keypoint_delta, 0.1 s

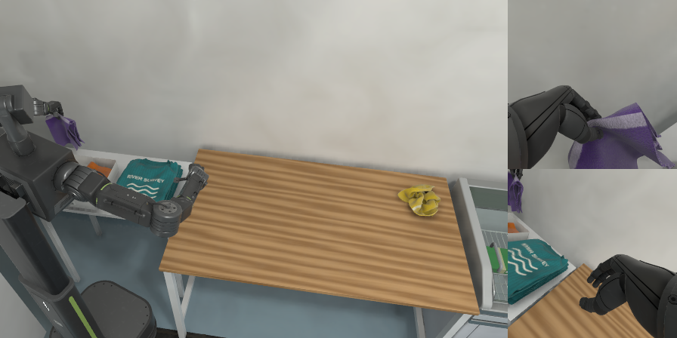R -225 1327 1216, -18 96 20, -3 -21 98, 27, tips 12 20 104, 17 59 105, 3 59 105, -10 60 102, -23 61 92. L -925 1358 1656, 3 97 24, -13 24 -96, 9, tips 9 -21 105, 18 -42 106, 4 -44 107, -10 -39 102, -23 -40 92. Base. Camera 1651, 2 72 69, 100 -3 0

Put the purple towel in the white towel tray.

R500500500500501496499499505t500500500i500500500m500501500r500500500l499499501 L500504503501497508498501491t504491499i499503499m500504498r500500500l500500500 B500500500
